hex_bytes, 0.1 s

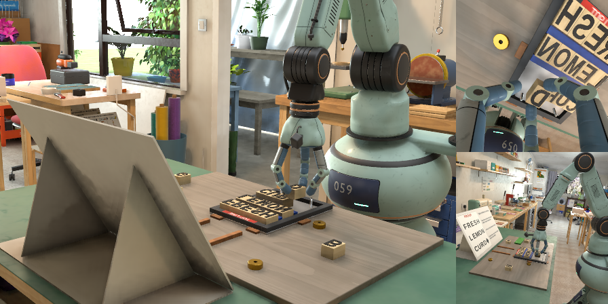R 157 341 1139, 0 100 -1, -70 0 71, 38, tips 0 -26 145, 24 13 146, -25 13 146. Base. Camera 412, 0 23 97, 100 -2 0

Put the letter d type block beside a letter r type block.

800800800800800800D67800800800800800800800800800800800800
